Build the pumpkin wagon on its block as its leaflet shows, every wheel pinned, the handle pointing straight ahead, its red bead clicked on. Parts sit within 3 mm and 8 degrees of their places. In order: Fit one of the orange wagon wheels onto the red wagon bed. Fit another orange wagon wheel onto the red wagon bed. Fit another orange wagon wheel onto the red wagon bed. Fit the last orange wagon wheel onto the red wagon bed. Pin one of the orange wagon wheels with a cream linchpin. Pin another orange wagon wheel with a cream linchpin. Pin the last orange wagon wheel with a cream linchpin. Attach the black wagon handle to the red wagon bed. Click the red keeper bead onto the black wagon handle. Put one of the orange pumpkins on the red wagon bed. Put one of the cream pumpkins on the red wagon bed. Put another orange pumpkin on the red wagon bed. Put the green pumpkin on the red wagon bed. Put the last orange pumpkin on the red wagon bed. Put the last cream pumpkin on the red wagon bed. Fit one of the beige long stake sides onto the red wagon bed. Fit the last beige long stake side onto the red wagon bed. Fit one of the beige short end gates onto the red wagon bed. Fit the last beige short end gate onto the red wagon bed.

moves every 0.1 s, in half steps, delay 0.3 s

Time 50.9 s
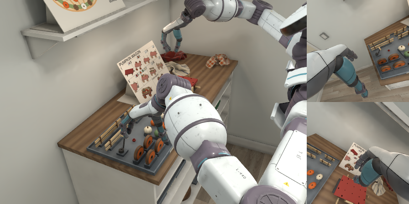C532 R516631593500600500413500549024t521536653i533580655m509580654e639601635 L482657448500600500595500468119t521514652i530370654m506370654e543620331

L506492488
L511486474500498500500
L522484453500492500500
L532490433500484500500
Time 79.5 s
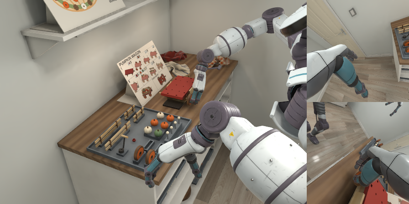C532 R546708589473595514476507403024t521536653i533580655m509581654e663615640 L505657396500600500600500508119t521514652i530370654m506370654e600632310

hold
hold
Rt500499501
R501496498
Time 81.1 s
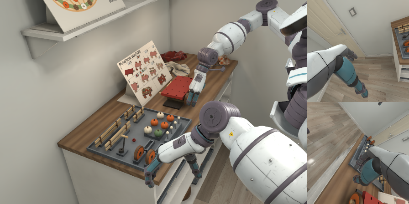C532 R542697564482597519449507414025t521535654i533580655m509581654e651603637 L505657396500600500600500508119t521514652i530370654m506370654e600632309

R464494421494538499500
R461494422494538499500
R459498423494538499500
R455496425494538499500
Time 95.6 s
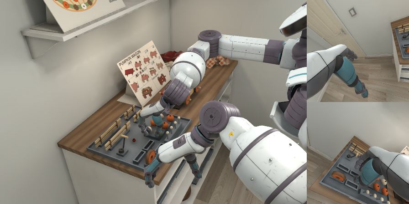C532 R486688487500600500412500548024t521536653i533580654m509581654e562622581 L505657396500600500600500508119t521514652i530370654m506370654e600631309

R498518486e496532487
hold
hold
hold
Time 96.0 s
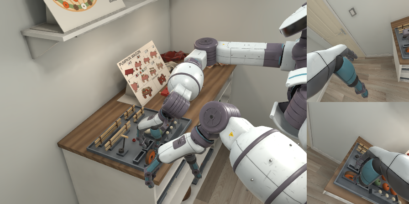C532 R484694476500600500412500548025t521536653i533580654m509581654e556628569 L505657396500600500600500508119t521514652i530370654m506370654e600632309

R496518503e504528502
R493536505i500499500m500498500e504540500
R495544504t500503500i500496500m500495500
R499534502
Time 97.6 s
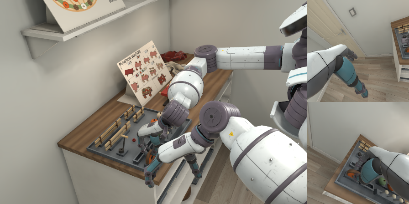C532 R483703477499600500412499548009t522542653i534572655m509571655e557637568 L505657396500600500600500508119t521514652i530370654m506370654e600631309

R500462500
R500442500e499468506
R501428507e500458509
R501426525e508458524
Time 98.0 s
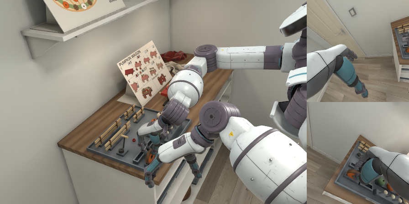C532 R483701477499600500412499548009t522542653i533571655m509571655e557637568 L505657396500600500600500508119t521514652i530370654m506370654e600631309

R502434548e518462543
R502446575e531470563
R503456596e541474575
R504468606e549482581
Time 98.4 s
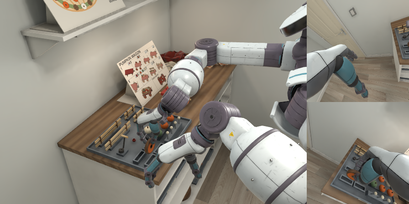C532 R483686480499600501412499548009t522542653i533571655m509571655e557629571 L505657396500600500600500508119t521514652i530370654m506370654e600631309

R506478611e553488581
R506486611e557492581
R504490610e558494575
R504492610e562496572
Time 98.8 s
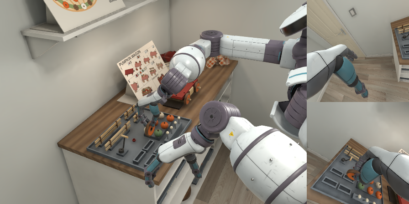C532 R484678500499600500412499548009t522542653i533571655m509571655e565624585 L505657397500600500600500508119t521514652i530370654m506370654e600631309

R505496613e564498569
R505500613e566500565
R506502611e563502557
R506502611500502500500e563502552
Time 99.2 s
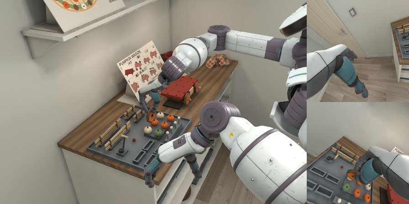C532 R485676523499600500412499548009t522542653i533571655m509571655e578622601 L505657396500600500600500508119t521514652i530370654m506370654e600631309

R506504611e566504552
R506506611e564504546
R506508611e565504544
R506510611e560506537
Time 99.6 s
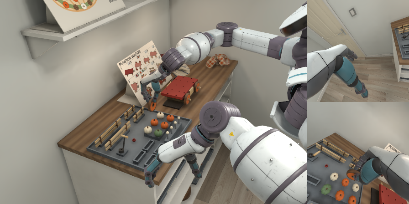C532 R486676546500600500412500548009t522542653i533571655m509571655e591623614 L505657396500600500600500508119t521514652i530370654m506370654e600631309

R506510611e559506534
R506510611e558506532
R506516611e555508528
R504518610e551510524
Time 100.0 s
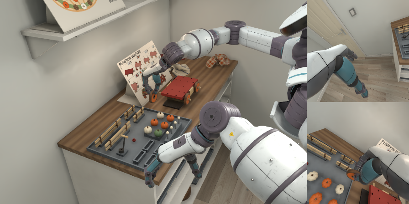C532 R487678570500600500412500548009t522542653i533571655m509571655e605624623 L505657396500600500600500508119t521514652i530370654m506370654e600631309

R504520610e544510520
R507528609e540512518
R507530605
R505532590
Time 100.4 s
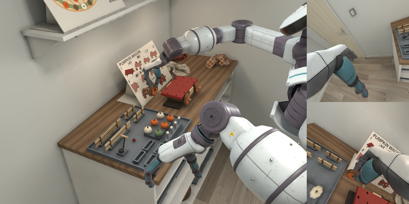C532 R488681593500600500412500548009t522542653i533571655m509571655e616625629 L505657396500600500600500508119t521514652i530370654m506370654e600631309

R506540572
R506550546
R507556522e506518501
R507550504
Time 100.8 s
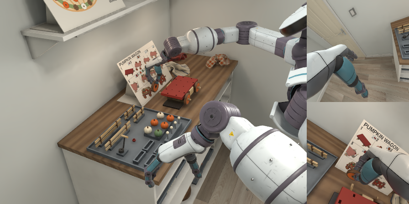C532 R489688613500600500412500548009t522542653i533571655m509571655e624628632 L505657397500600500600500508119t521514652i530370654m506370654e600632309

R508538497
R506524496
hold
hold
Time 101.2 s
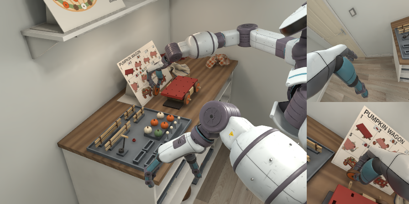C532 R491698618500600500413500548009t522542653i533571655m509571655e626632633 L505657396500600500600500508119t521514652i530370654m506370654e600631309

R499500497501500498500
hold
R500500500
hold
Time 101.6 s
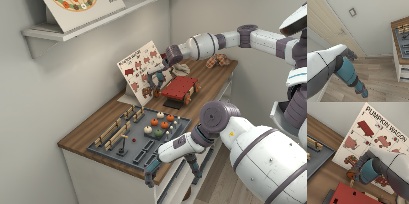C532 R491700617499600500413500549009t522542653i533571655m509571655e627634633 L505657396500600500600500508119t521514652i530370654m506370654e600631309

hold
R506500496501496503500
R513500493501492503500
R517500493
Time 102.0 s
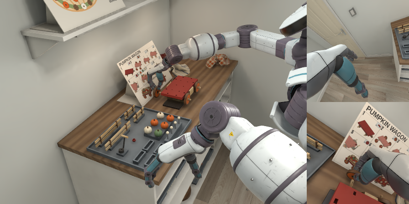C532 R491700617500600500413500548009t522542653i533571655m509571655e627634633 L505657396500600500600500508119t521514652i530370654m506370654e600631309

R514498494
R513500493497500496500
R513500493496500494500
R513500493494500490500
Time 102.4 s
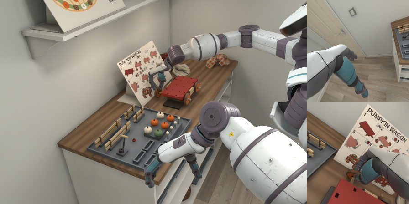C532 R494700616499600501411499545009t522542653i533571655m509571655e629634634 L505657396500600500600500508119t521514652i530370654m506370654e600631309

R510500494495500488500
R506500496496498491500
hold
hold
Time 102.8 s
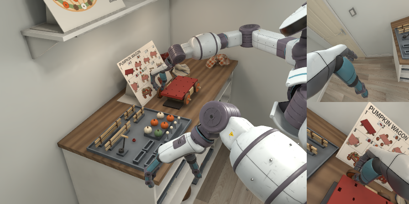C532 R497700615504600498411504545009t522542653i533571655m509570655e630634634 L505657396500600500600500508119t521514652i530370654m506370654e600631309

hold
R497498501496504494500t501509498i500496499m499495498
R495496502493506487500t500499500i500499500m500499500
R495494502490506484500i500501500m500501500e469484491
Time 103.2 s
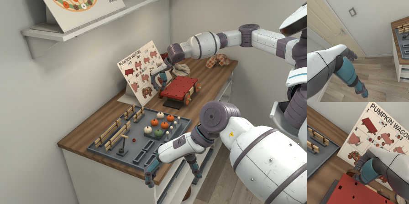C532 R497700614507600497411508544009t522542653i533571655m509571655e629633634 L505657396500600500600500508119t521514652i530370654m506370654e600631309

R495494502489504481500t500501500i500499500m500499500
R495494502486504475500i499500500m500500499
R495498504484502469500
R496500503481500468500t500498499i500503499m500503499
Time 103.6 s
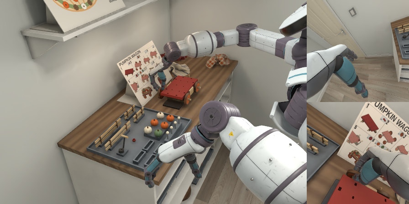C532 R497700614515598491414518547012t522540654i533572655m509572656e625632633 L505657397500600500600500508119t521514652i530370654m506370654e600632309

R498506499482500466500t500501499i500501499m500501500
R502510496482500466500t500497499i500505499m500504500
R505510496483498467500t500494500i500507500m500508500e439500465
R510508494489498478500t500491500i501508500m500510499
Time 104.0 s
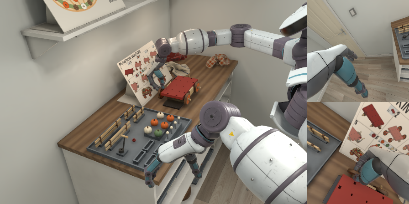C532 R497699614536591479421542544014t522539653i533574655m509573655e615631628 L505657396500600500600500508119t521514652i530370654m506370654e600632309

R513502493t500495501m500507500
R514502494t500499500m500503500
R512498495
hold
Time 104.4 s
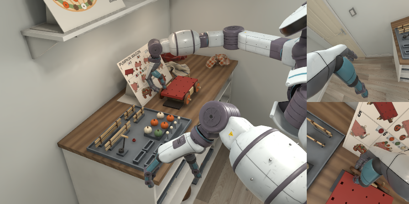C532 R499700613552580470430560538030t522532653i533582654m509582654e604631622 L504657396500600500600500508119t521514652i530370654m506370654e600631309

hold
R500502500m500499500
hold
hold
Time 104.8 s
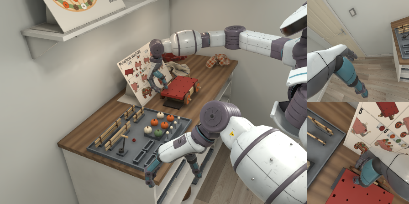C532 R501700612552580471430560539031t522532653i534583654m509584655e606631624 L505657396500600500600500508119t521514652i530370654m506370654e600631309

hold
R495492502
R488484505
R491486504
hold
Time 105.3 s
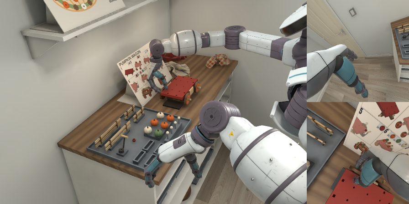C532 R501700612552580471430560539031t522533653i534583654m509584655e606631624 L505657396500600500600500508119t521514652i530370654m506370654e600631309

hold
hold
Rt500499501i500502501m500499499
Rt499489502i498514503m499490493
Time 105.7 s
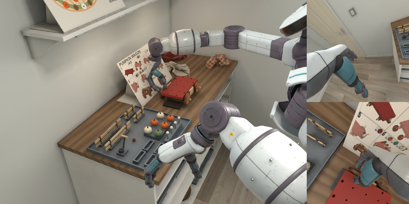C532 R499698613552580471430560538031t522533653i534583654m509583655e604631623 L505657396500600500600500508119t521514652i530370654m506370654e600631309

Rt499474503i495528503m498477473
Rt500462499i492537498m499476456
Rt501469497i492529496m500487455
Rt501480496i493517496m501495469
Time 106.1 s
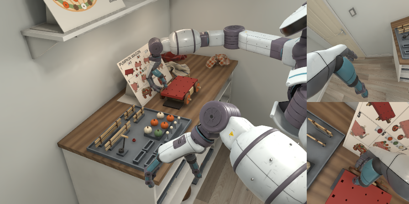C532 R499698613552580471430560539039t521526655i532593657m509576649e604630623 L505657396500600500600500508119t521514652i530370654m506370654e600631309

Rm501499487
Rm500498494
hold
R500498500i500499500
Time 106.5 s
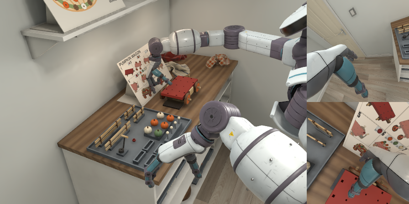C532 R499698613552580471430560539083t522489653i523629653m508556596e604630623 L505657396500600500600500508119t521514652i530370654m506370654e600631309

R501486498t500503501i500496501
R500470496t500507501i500494501
R506456480502500505500t499510501i499494500
R513450462506500510500t499510500i499494499e535472520
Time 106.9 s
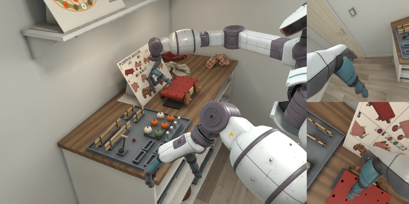C532 R500698613552580471430560539082t522487652i522625654m508554593e604630623 L505657396500600500600500508119t521514652i530370654m506370654e600631309

R523460438510500516500t500510500i500497498e547474526
R530474414511500522500t500510500i500498498e553484527
R536492399513500522500t500510500i500496499e553494525
R536504395512500524500t500509498i500493500e542500519
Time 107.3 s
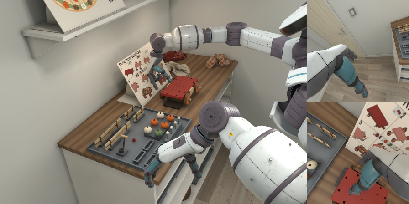C532 R501689608548584473427555540064t521499653i521613656m508554593e608627625 L505657397500600500600500508119t521514652i530370654m506370654e600631309

R536514395512500524500t501510492i500491495e531506514
R536518395512500524500t502511485i501490490e522508509
R537520393512500524500t502510482i502491485e511512505
R537520393512500524500t502507488i503491486e498514499
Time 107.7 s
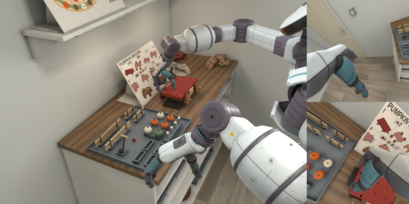C532 R508689587532593482419537545048t521512652i522606655m508554593e618624630 L505657396500600500600500508119t521514652i530370654m506370654e600631309

R538522394512500524500t501507495i502491491e488518494
R536520395512498524500t500508499i501491496e475520487
R534524403512498520500t500509499i501491499e465526485
R529524412510500516500t500506500i501495500e458522481
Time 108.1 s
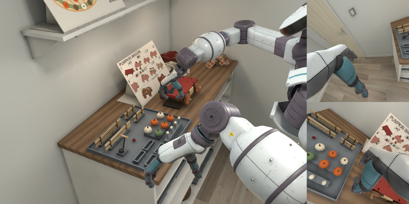C532 R515693565514599492414517548028t524525634i524592637m508554593e621627631 L505657396500600500600500508119t521514652i530370654m506370654e600632309

R520520434506500510500t500504500i500495500e463520481
R514520455t500495500i500499500e471518483
R507516477t500498499i500496499m500500499
Rt500499500i500498500m501500500
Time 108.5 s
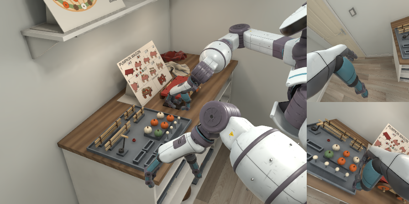C532 R521697546500600500412500548014t524534633i526583635m508554593e614631628 L505657396500600500600500508119t521514652i530370654m506370654e600631309

Rt500504500
Rt500504500m500500501
R500500500t500501500i500499500
R495512497t500499500i500499500
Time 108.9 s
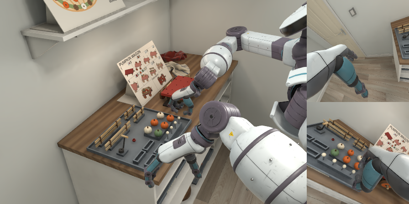C532 R523700542499600500412499548014t524533633i526579635m509554592e610634626 L505657397500600500600500508119t521514652i530370654m506370654e600631309

R488526492498500499500t500502500
R487536491t500504500i500496500
R491536495t500504500i501495500
R498526499t500504500i501495500e497510496
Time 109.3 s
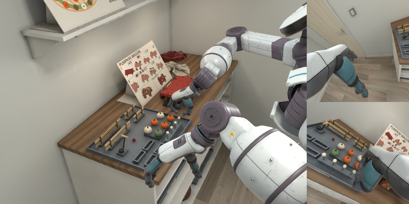C532 R522702542500600500412500548012t524534633i526579635m508554593e610634626 L505657396500600500600500508119t521514652i530370654m506370654e600631309

Ri501495500
Rt500503500i500495500
Rt500503500i500495500
Rt500500499i500499499m500500499
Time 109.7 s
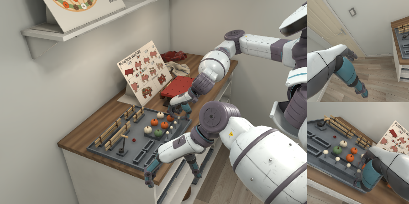C532 R520708541500600500412500548004t524539633i527573635m508554593e608638624 L505657397500600500600500508119t521514652i530370654m506370654e600631309

Rt501503498i501498498m500500497
Rt501505497i501496497m500499496
Rm500500496
Rt500506498i500495498m500500496
